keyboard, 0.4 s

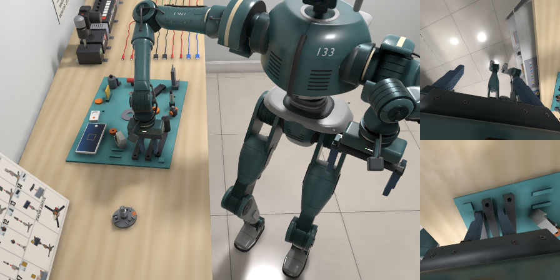R -208 985 926, 0 100 -1, -99 0 10, 34. L 312 653 532, 0 100 0, -85 0 53, 110. Base. Camera 1025, 0 71 70, 100 0 0

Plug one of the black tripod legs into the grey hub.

R> f4
